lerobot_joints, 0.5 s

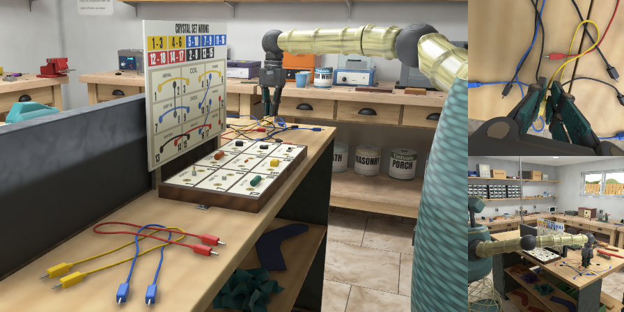R joints 117 50 52 54 -62 -88 -101, 875 -635 941, -1 6 -100, 99 16 0, 11. Torso joints 488. Base. Camera 52 684 1219, 57 -77 -27, -80 -60 2
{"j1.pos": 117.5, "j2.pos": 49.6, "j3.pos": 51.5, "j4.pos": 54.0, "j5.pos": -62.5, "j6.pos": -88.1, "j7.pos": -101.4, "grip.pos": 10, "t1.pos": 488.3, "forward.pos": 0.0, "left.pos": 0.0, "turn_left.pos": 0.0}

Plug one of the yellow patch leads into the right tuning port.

{"j1.pos": 118.8, "j2.pos": 45.7, "j3.pos": 51.5, "j4.pos": 49.5, "j5.pos": -60.4, "j6.pos": -91.4, "j7.pos": -100.9, "grip.pos": 5, "t1.pos": 488.4, "forward.pos": 0.0, "left.pos": 0.0, "turn_left.pos": 0.0}
